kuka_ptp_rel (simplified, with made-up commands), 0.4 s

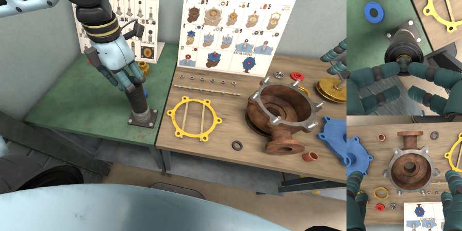R joints 136 61 -101 99 -62 115 132, 402 -300 1120, 0 0 -100, 0 100 0, 112, tips 19 -66 131, 19 66 131, -19 66 131, -19 -66 131. L joints 130 59 -104 125 118 -96 127, 354 194 1013, 0 0 -100, -47 -88 0, 8, tips 19 12 109, 19 -13 109, -19 -13 109, -19 13 109. Torso joints 603. Base. Camera 120 14 1289, 52 11 -85, 21 -98 0

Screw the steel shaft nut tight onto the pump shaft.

R: PTP_REL {A1 -0.05, A2 -0.10, A3 -0.02, A4 -0.12, A5 -0.02, A6 -0.02, A7 -0.04}
L: PTP_REL {A1 -2.00, A2 0.58, A3 1.63, A4 -0.71, A5 -1.05, A6 -1.00, A7 -14.99}
L: GRIP(0.0)
L: SET_thumb({thumb_x 0.0, thumb_y -1.4, thumb_z 0.2})
L: SET_index({index_x 0.0, index_y -0.5, index_z -0.9})
L: SET_middle({middle_x 0.0, middle_y 6.7, middle_z 0.0})
L: SET_ring({ring_x 0.0, ring_y -5.8, ring_z 0.4})
